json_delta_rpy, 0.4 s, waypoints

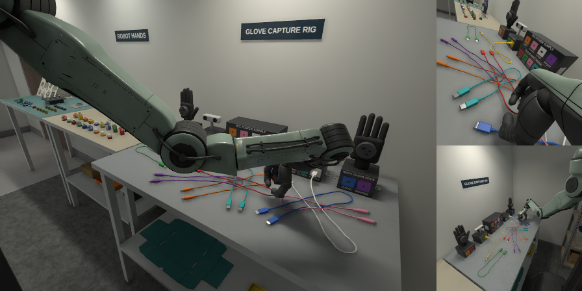R 506 -352 55, -17 19 -97, 69 73 2, 8, tips 22 37 129, 24 76 131, 8 53 89, -13 48 79. Base. Camera -70 -559 467, 74 53 -40, 59 -81 1

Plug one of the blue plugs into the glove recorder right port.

{"arm": {"position": {"x": -11.7, "y": -23.1, "z": -17.5}, "rotation": {"roll": -0.5, "pitch": -0.4, "yaw": 8.3}, "thumb": {"thumb_x": 0.3, "thumb_y": 0.5, "thumb_z": -0.2}, "index": {"index_x": 0.0, "index_y": -0.1, "index_z": 0.0}, "middle": {"middle_x": 0.0, "middle_y": -0.7, "middle_z": -0.7}, "ring": {"ring_x": 0.0, "ring_y": 0.0, "ring_z": -0.4}}, "base": {"forward": 0.2, "left": 0.0, "turn_left": 0.0}}
